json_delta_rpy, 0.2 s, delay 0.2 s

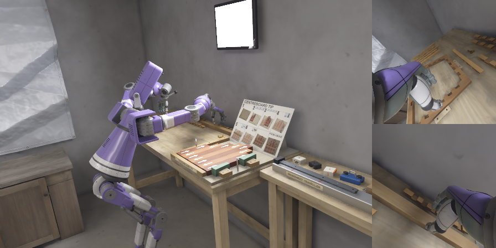R 722 16 67, 1 0 -100, 100 -1 1, 41, tips 15 19 125, 21 75 126, 4 75 125, -13 76 122. L 439 336 152, 0 0 -100, 2 -100 0, 46, tips 15 -16 124, 21 -77 126, 4 -78 125, -12 -78 122. Base. Camera -489 -1748 703, 45 85 -28, 86 -49 -10

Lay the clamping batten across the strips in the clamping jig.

{"right": {"position": {"x": 0.1, "y": -1.0, "z": -17.5}, "rotation": {"roll": -0.4, "pitch": 0.3, "yaw": 0.0}}}
